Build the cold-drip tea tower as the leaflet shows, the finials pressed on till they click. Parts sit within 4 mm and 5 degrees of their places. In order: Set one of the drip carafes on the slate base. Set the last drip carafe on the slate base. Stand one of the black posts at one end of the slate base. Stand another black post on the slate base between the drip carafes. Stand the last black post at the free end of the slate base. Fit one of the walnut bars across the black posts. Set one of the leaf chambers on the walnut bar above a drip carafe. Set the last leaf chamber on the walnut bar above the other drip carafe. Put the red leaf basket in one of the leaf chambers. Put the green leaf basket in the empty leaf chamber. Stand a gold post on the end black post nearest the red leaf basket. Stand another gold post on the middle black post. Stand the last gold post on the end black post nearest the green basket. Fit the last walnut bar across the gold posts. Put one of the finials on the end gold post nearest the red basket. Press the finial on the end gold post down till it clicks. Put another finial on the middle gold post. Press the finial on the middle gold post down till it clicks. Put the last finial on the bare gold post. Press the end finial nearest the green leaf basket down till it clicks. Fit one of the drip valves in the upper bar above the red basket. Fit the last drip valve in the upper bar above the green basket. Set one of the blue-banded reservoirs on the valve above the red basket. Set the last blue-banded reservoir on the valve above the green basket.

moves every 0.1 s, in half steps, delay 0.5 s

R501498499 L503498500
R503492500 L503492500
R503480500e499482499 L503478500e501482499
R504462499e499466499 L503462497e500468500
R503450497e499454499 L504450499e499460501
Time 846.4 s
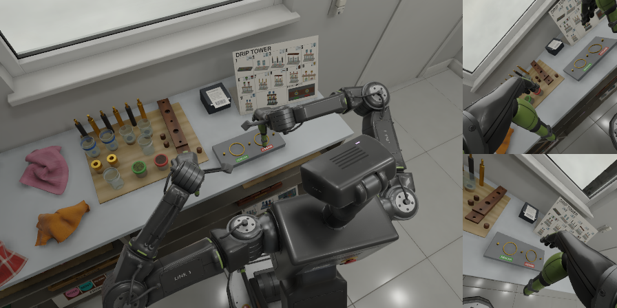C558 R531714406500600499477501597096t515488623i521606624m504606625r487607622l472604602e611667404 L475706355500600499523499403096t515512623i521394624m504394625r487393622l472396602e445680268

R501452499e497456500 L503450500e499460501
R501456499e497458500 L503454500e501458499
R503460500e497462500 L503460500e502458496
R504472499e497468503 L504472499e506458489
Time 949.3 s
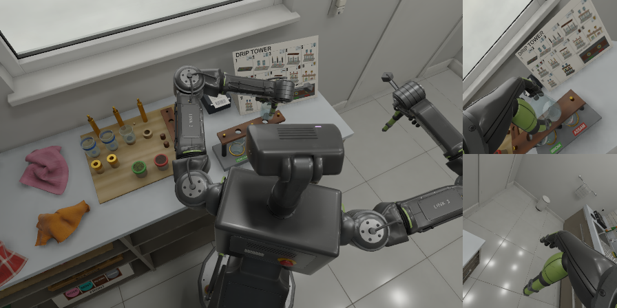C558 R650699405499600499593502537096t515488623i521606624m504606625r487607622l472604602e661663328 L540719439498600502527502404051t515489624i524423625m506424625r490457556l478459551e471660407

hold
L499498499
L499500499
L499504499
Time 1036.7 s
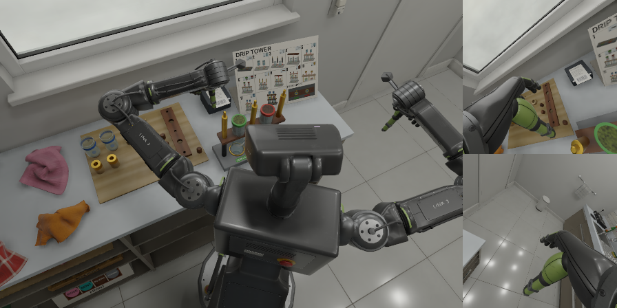C558 R650699405499600499593502537096t515488623i521606624m504606625r487607622l472604602e661663328 L480699433500600501561501421092t515507625i524400625m507400626r490460566l479461559e424661384

L459558524500464500500
L459558524499464501500
L460558521499464501500
L461558520500464500500
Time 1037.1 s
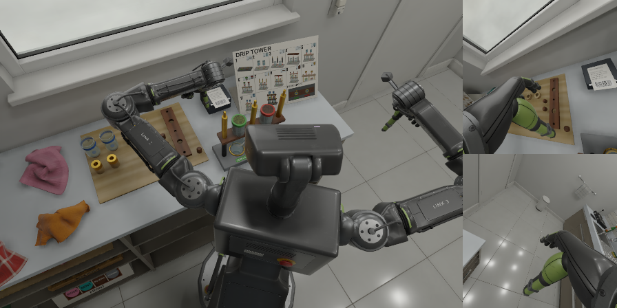C558 R650699405499600499593502537096t515488623i521606624m504606625r487607622l472604602e661663328 L470711439499600500580500440092t515507625i524400625m507400626r490460566l479461559e424665385

L462556518500464500500e515518516
L462556518500466500500e519514518
L464558517500466500500e519520518
L464558514500464500500
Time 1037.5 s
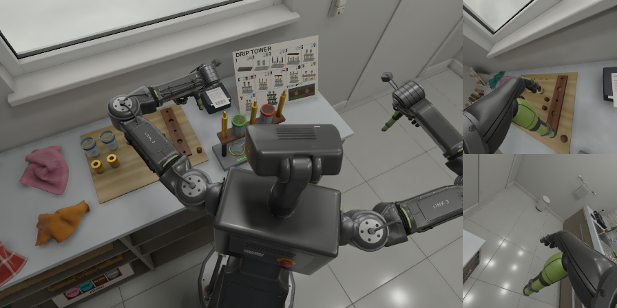C558 R650699405499600499593502537096t515488623i521606624m504606625r487607622l472604602e661663328 L461726446499600499594501466092t515507625i524400625m507400626r490460566l479461559e426671388

L464554514500464500500
L464558511499464501500
L466556510499466501500
L468554510500466500500
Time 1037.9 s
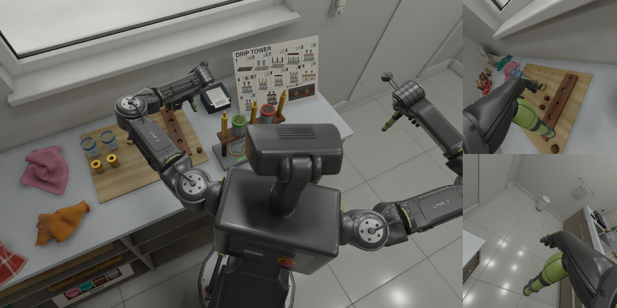C558 R650699405499600499593502537096t515488623i521606624m504606625r487607622l472604602e661663328 L453739450499600499600501492092t515507625i524400625m507400626r490460566l479461559e430676391

L471552507501468501500
L474544505501474501500
L480532502500480500500
L490516501500488500500
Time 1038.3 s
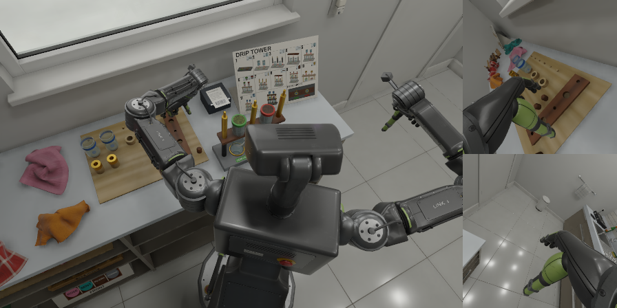C558 R650699405499600499593502537096t515488623i521606624m504606625r487607622l472604602e661663328 L446750453499600498599501516092t515507625i524400625m507400626r490460566l479461559e433680394

hold
L500498497
hold
hold
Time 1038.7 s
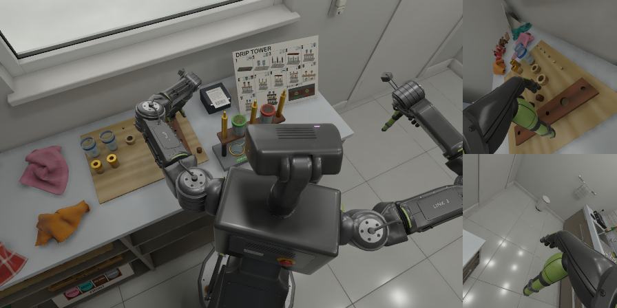C558 R650699405499600499593502537096t515488623i521606624m504606625r487607622l472604602e661663328 L440761455499600498593502536092t515507625i524400625m507400626r490460566l479461559e439687397

hold
L501516499501500501500t500496500i500506501m500504500
L503536497503500503500
L502548496i500505500m500504500
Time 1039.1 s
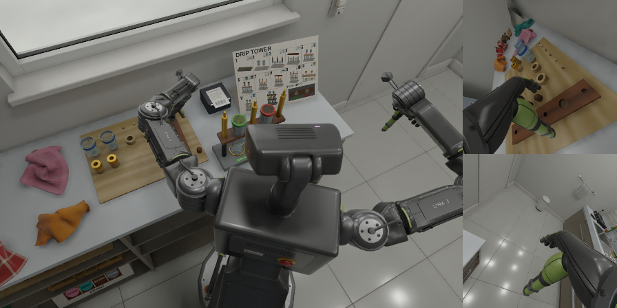C558 R650699405499600499593502537096t515488623i521606624m504606625r487607622l472604602e661663328 L439762455499600498592502540092t515507625i524400625m507400626r490460566l479461559e440689398

L500548497t500497500i500503500m500504500e520518504
L500538497t500497500i500503500m500504500
L500526497t500497500i500504500m500504500
L500516497t500497500m500504500
L500508497t500497500i500503500m500505500
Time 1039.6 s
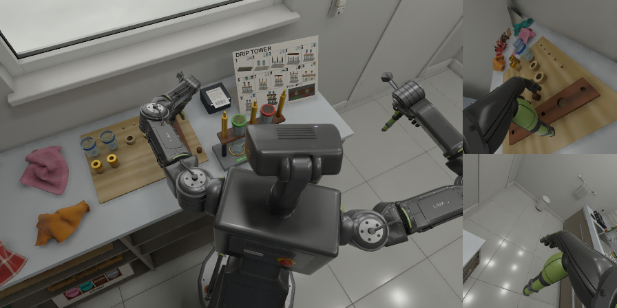C558 R650699405499600499593502537096t515488623i521606624m504606625r487607622l472604602e661663328 L439766455498600498592502540085t515503625i524404626m507402626r490460566l479461559e441691398

Lt500497500i500504500m500505500
Lt500497500m500505500
Lt500497500i500503500m500505500
Lt500497500i500503500m500505500
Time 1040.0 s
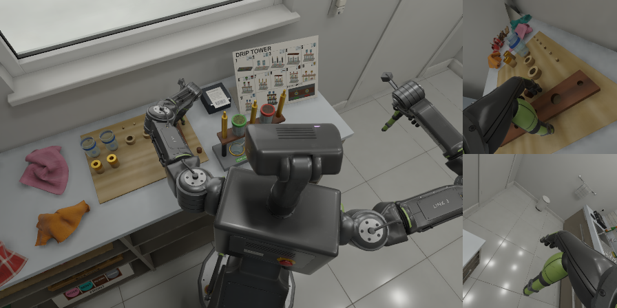C558 R650699405499600499593502537096t515488623i521606624m504606625r487607622l472604602e661663328 L439776455498600499592502540077t515500625i524409626m506407626r490460566l479461559e445695399

L501498499501500499500i500504500m500505500
Lt500497500m500505500
Lt500497500i500504500m500505500
Lt500497500i500504500m500505500
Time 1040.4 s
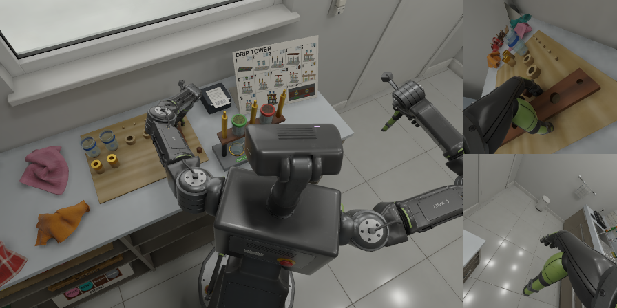C558 R650699405499600499593502537096t515488623i521606624m504606625r487607622l472604602e661663328 L439776455498600499592503540070t515497625i524413626m506411626r490460566l479461559e445695399

Lt500497500i500504500m500505500
Lt500497500i500500499m500505500
Lt500497500i500499500m500506500
Lt500496500i500499500
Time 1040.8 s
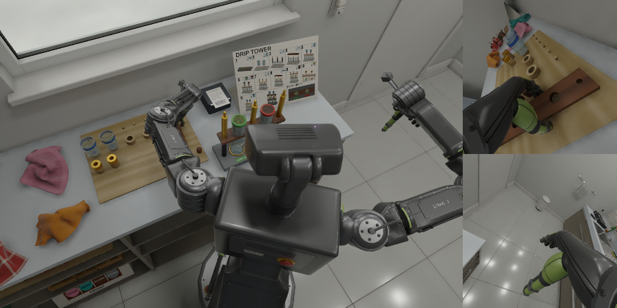C558 R650699405499600499593502537096t515488623i521606624m504606625r487607622l472604602e661663328 L440776455498600499592502539061t515493625i524417626m506416626r490460566l479461559e445695399

Lm500502499
Lt500500499
Lt501490499i500506499m500507498r500500499l500500499
Lt501479497i499511499m499513497r500500497l500500497
Lt502471495i499515498m499516496l501500497
Li499512498r500500497
Lt502470494i499514498m500517496r500500497l501499498
Ll500500498
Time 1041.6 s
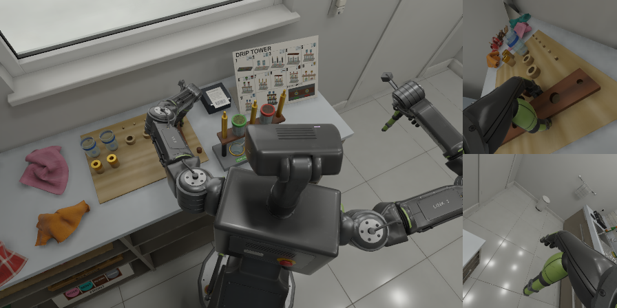C558 R650699405499600499593502537096t515488623i521606624m504606625r487607622l472604602e661663328 L440776455498600499592502539055t515488625i524418626m507419625r490460566l479461559e445695399

Lr500500497l500500498
Lt502470493m499516496r500500497l500500498
hold
Lr500499498l500499498
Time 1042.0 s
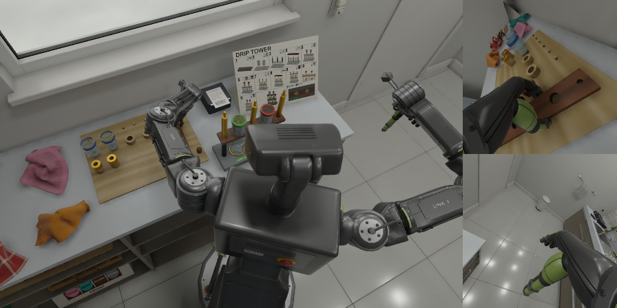C558 R650699405499600499593502537096t515488623i521606624m504606625r487607622l472604602e661663328 L440776455498600499592502539051t515487624i523421625m506421625r490460562l479461556e445695399

L499488499
L500478497
L500464497r499499499l500499499
L500458497
L499468499
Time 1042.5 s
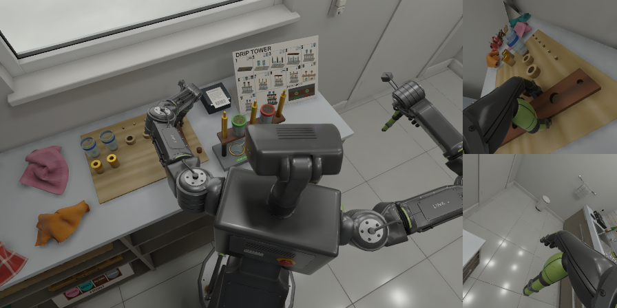C558 R650699405499600499593502537096t515488623i521606624m504606625r487607622l472604602e661663328 L440776455498600499592502540050t515487624i524422625m506422625r490460559l479460553e445695399

Lt501470494r500499499l500499499
hold
hold
L504486502500502500500
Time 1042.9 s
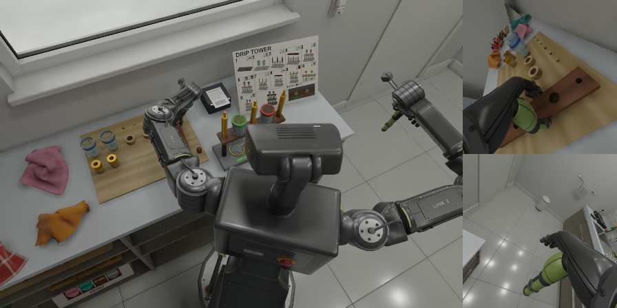C558 R650699405499600499593502537096t515488623i521606624m504606625r487607622l472604602e661663328 L440773455498600499592502539050t515487624i523422625m506422626r490459557l479459552e443693399

L508474506500506500500
L516458515500514500500
L526446525500522500500
L538434533500530500500
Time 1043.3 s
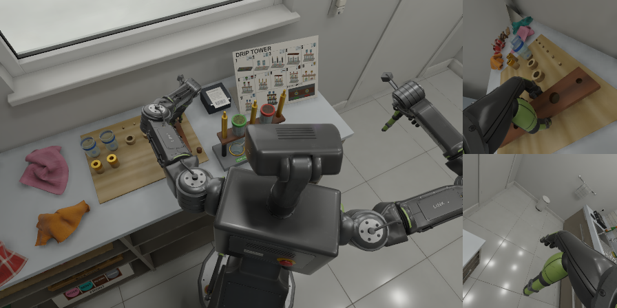C558 R650699405499600499593502537096t515488623i521606624m504606625r487607622l472604602e661663328 L439769455498600499592502540050t515487624i523422625m506422626r490458556l478458551e442691398

L547428533499534501500
L550426530499536501500e518458511
L554428526500536500500
L559428519500536500500
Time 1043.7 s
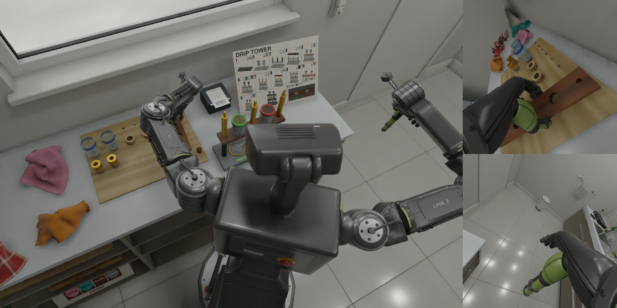C558 R649699405499600499593502537096t515488623i521606624m504606625r487607622l472604602e661663328 L441765457498600499594502535050t515487624i523422625m506422626r490458556l478458551e442689399

L562428511500536500500
L564426504500536500500
L567428498500536500500
L572428493500536500500e513464502
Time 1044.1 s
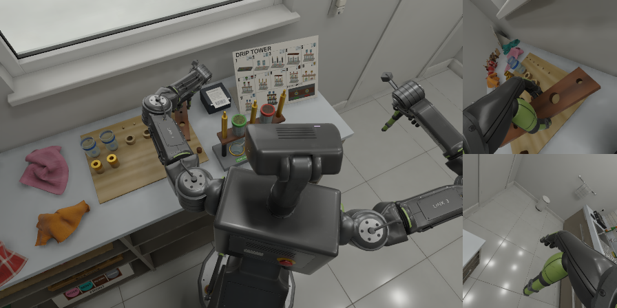C558 R650699405499600499593502537096t515488623i521606624m504606625r487607622l472604602e661662328 L452748465497600499600503508050t515487624i523422625m506422626r490458556l478458551e445680401

L574428486499536501500e514462501
L577428478497538500500e514464501
L579426474499538499500e518460502
L583426467500536500500
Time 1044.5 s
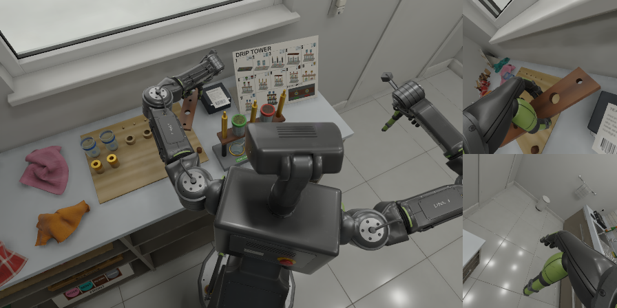C558 R650699405499600499593502537096t515488623i521606624m504606625r487607622l472604602e661662328 L466733468497600499598503481050t515487624i523422625m506422626r490458556l478458551e446673402

L588428460500536500500
L590430453499536499500e530446497
L593430447497536500500e539430492
L593436442499536501500e543434490
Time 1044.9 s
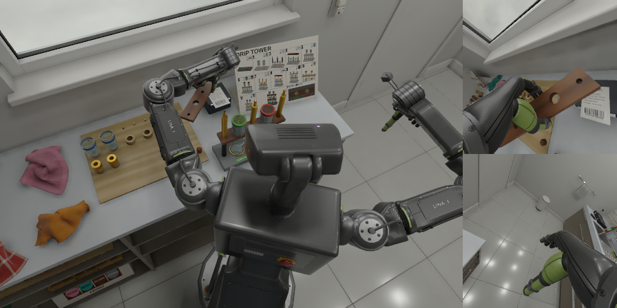C558 R650699405499600499593502537096t515488623i521606624m504606625r487607622l472604602e661663328 L480720465496600499591503458050t515487624i523422625m506422626r490458556l478458551e448667402

L595448437500534500500e543448493
L593464433499532499500e547450492
L591478433499532499500e548460493
L576490441497528500500e543480499
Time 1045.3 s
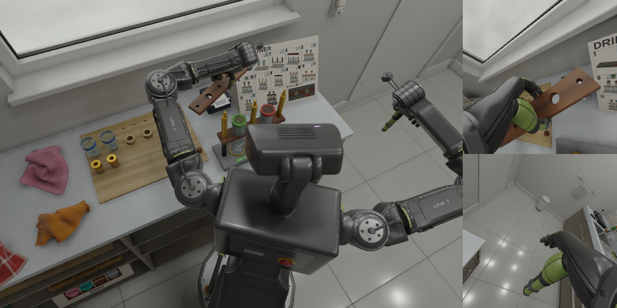C558 R650699405499600499593502537096t515488623i521606624m504606625r487607622l472604602e661663328 L501703456496600500574503433050t515487624i523422625m506422626r490458556l478458551e455653401

L559496451499520499500e535494503
L531500472500510500500e521498502
L507500490500504500500e508500500
hold
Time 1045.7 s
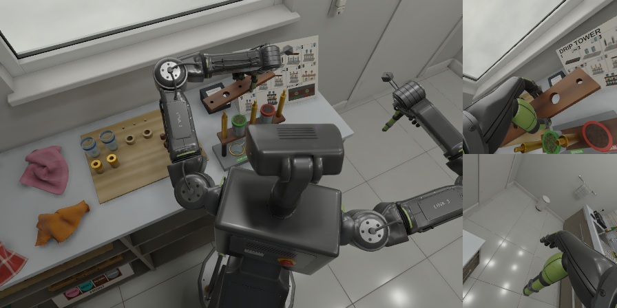C558 R650699405499600499593502537096t515488623i521606624m504606625r487607622l472604602e661663328 L519694444495600501557503418050t515487624i523422625m506422626r490458556l478458551e462644399

hold
hold
L497496497
hold
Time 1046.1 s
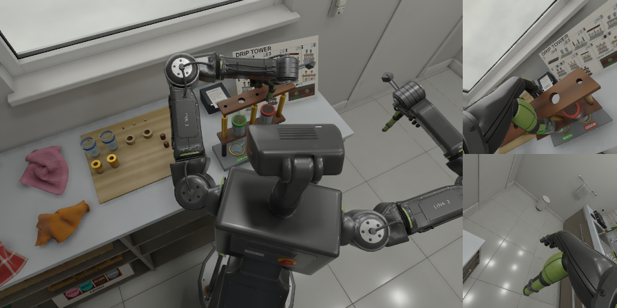C558 R650699405499600499593502537096t515488623i521606624m504606625r487607622l472604602e661663328 L533694434495600501544503410050t515487624i523422625m506422626r490458556l478458551e469641399

L496496496
hold
L496496498
hold
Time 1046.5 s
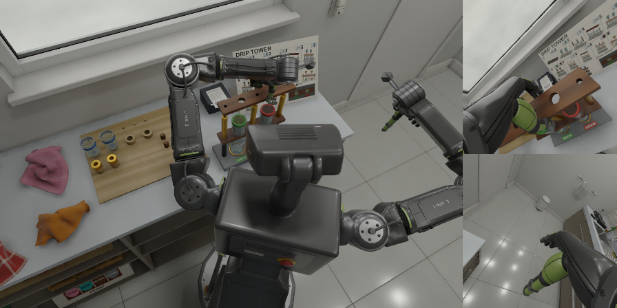C558 R650699405499600499593502537096t515488623i521606624m504606625r487607622l472604602e661663328 L532694434495600501543503410050t515487624i523422625m506422626r490458556l478458551e469641399

hold
L496506498497500500500
L493514501496500501500
L493516501
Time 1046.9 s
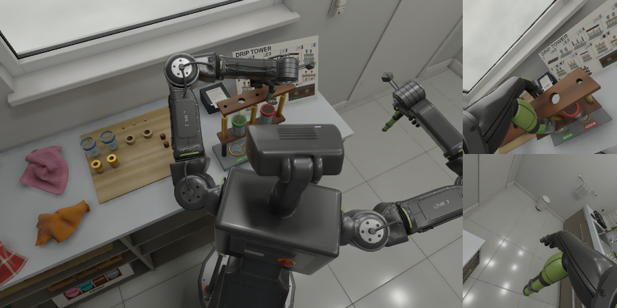C558 R650699405499600499593502537096t515488623i521606624m504606625r487607622l472604602e661663328 L532694434495600501544503410050t515487624i523422625m506422626r490458556l478458551e469641399

L494512500499498501500
L496506498
Lt500470494m500516496r500499499
hold
hold
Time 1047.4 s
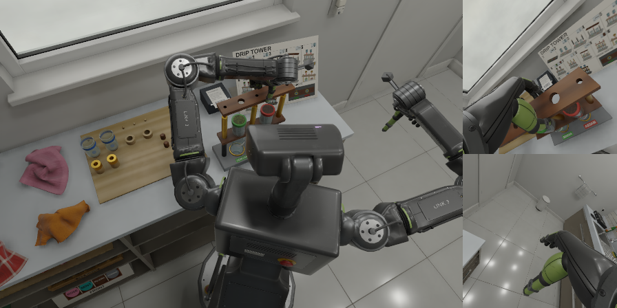C558 R650699405499600499593502537096t515488623i521606624m504606625r487607622l472604602e661663328 L532695434495600499544501410050t515487624i523422625m506422626r490458556l478458551e469642399

hold
L499500499
L499502499t503470494
L497504497
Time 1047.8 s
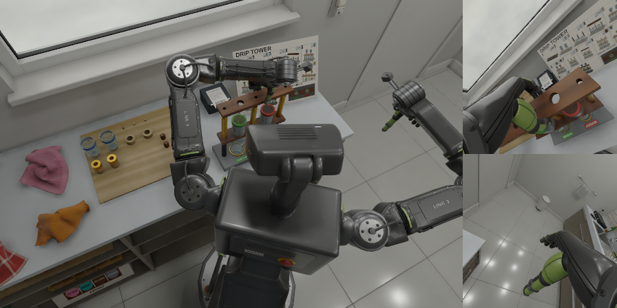C558 R650699405499600499593502537096t515488623i521606624m504606625r487607622l472604602e661663328 L531697435494600498544501410050t515487624i523422625m506422626r490458556l478458551e469643400

L497506497
L496506498
L497508497
L497498500500500500500
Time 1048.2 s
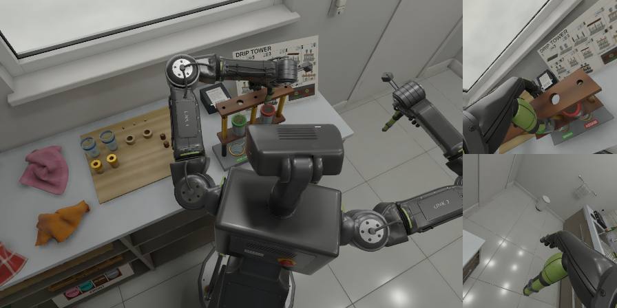C558 R650699405499600499593502537096t515488623i521606624m504606625r487607622l472604602e661663328 L531697435494600498544501410050t513487624i524422625m507421626r490457555l478458551e469643400

hold
L496498498
hold
Lt504470494
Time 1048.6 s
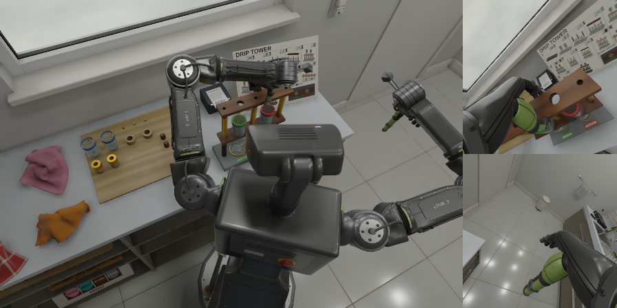C558 R650699405499600499593502537096t515488623i521606624m504606625r487607622l472604602e661663328 L532698434494600499544501410050t514487624i524422625m507421626r490457555l478458551e469643400

hold
hold
hold
L497500497499498499500
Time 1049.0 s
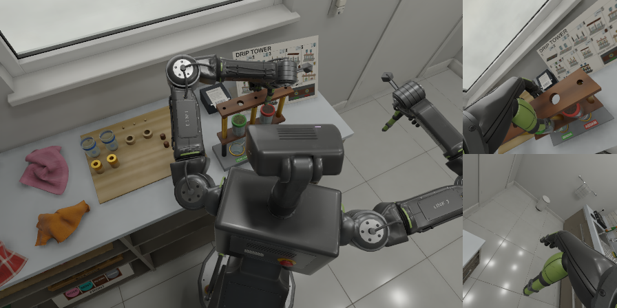C558 R650699405499600499593502537096t515488623i521606624m504606625r487607622l472604602e661663328 L532699435494600498544501410050t514487624i524422625m507421626r490457555l478458551e469643400

L497502497499496499500
L497506497
L497508497
L497510497
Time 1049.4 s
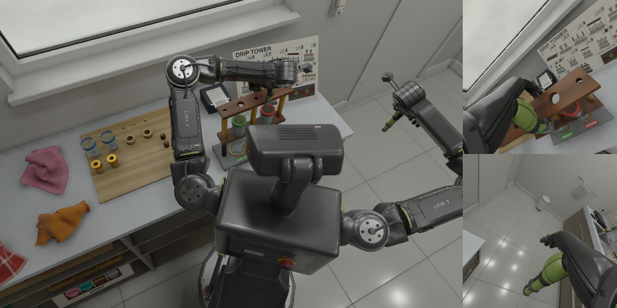C558 R650699405499600499593502537096t515488623i521606624m504606625r487607622l472604602e661663328 L531698434494600499544501410050t516487625i524422625m507422626r490457555l478458551e469643400

L499508499
L499508499
L497508497t501470493
L496510498
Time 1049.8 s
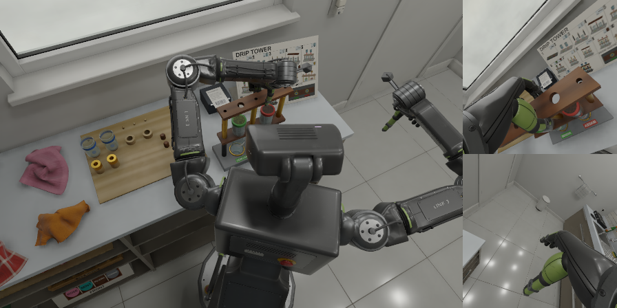C558 R650699405499600499593502537096t515488623i521606624m504606625r487607622l472604602e661663328 L531699434495600498546501411050t516487625i524422625m507422626r490457555l478458551e469644401

L496510498
L497510497
L497508497
L499506499
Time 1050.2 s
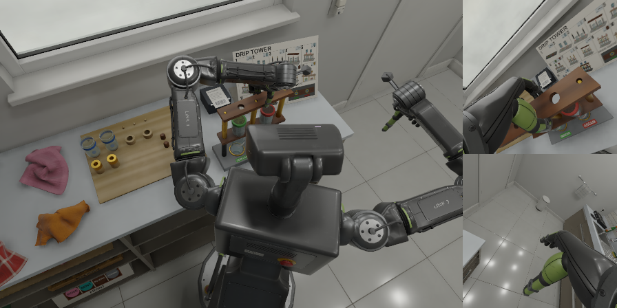C558 R650699405499600499593502537096t515488623i521606624m504606625r487607622l472604602e661663328 L532702434495600498546501411050t516487625i524422625m507422626r490457555l478458551e470645401

hold
hold
Lt502472494
Lt501486498i499506499m500508498
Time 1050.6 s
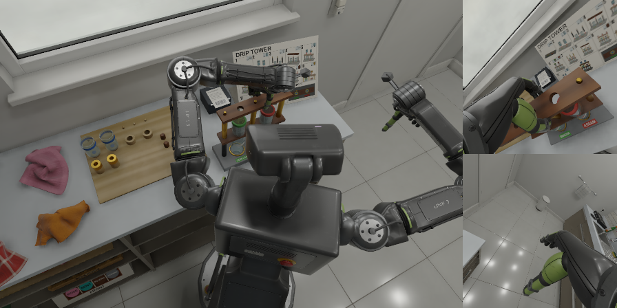C558 R650699405499600499593502537096t515488623i521606624m504606625r487607622l472604602e661663328 L531705434495600498546501411050t515487624i524422625m507422626r490457555l478458551e469646402

L496498498t500501500i500499500m500499500
Lt500502500i500497500m500497500
L497494497t500504500i500496500m500496500
L497484497t500510500i500489500m500489500r500502502l500501502
L496470498r500501503l500501503
L487454501501504499500t500506500i500493500r500502507l501502506
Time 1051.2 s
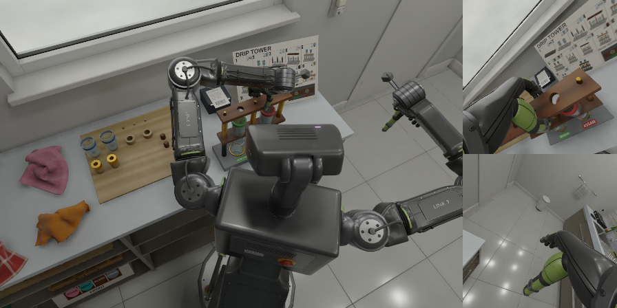C558 R650699405499600499593502537096t515488623i521606624m504606625r487607622l472604602e661663328 L532705434495600498546501411052t515488624i523421625m507421626r490457555l478458551e470647402

L473442503501508499500t500501500m500498499l501501503
L447446505501514499500e441482478
L425462507500522497500r500500502l500500502e415494472
L403486507500530497500t501499500r500500502e390516466
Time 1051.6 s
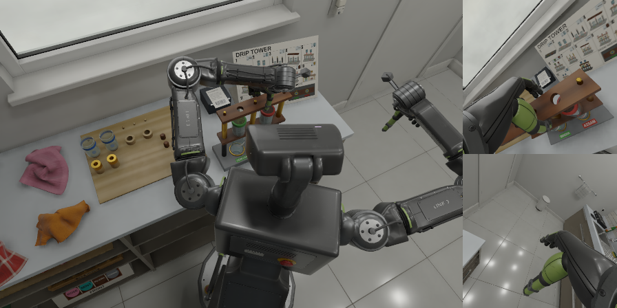C558 R650699405499600499593502537096t515488623i521606624m504606625r487607622l472604602e661663328 L532703434495600498546501411066t515495624i524413625m507413626r490458557l478459551e469646402

L392504504501536499500r500500502
L390514498501538499500r500500502l500500502
L394518491503538497500r500500502
L403532483503536497500
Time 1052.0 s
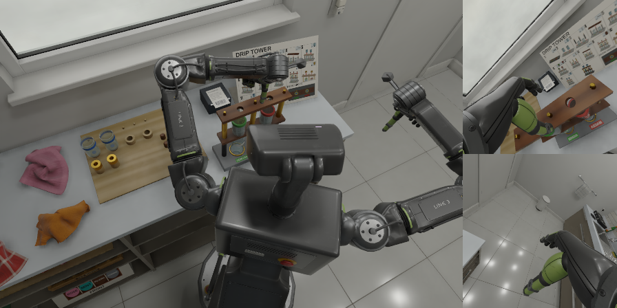C558 R650699405498600499593502537096t515488623i521606624m504606625r487607622l472604602e661663328 L524693435495600499538501408073t514498624i524409625m507409625r490460563l479460555e462642398

L413546479501532499500l501501501
L426568479499528499500
L436590478500526497500
L447608475501524499500
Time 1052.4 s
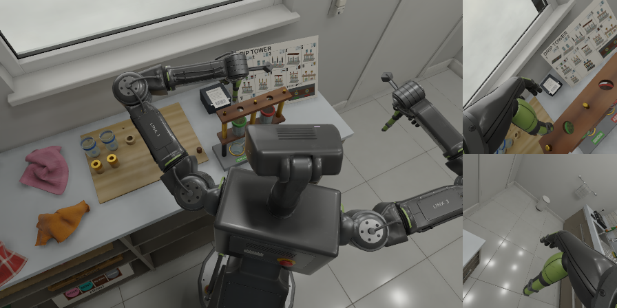C558 R650699405499600499593502537096t515488623i521606624m504606625r487607622l472604602e661663328 L502694436497600500513500401073t515497624i524409625m507409625r490460565l478460558e436649389

L454618474501520499500
L461622476501516499500
L467622479501514499500
L474622481501512499500
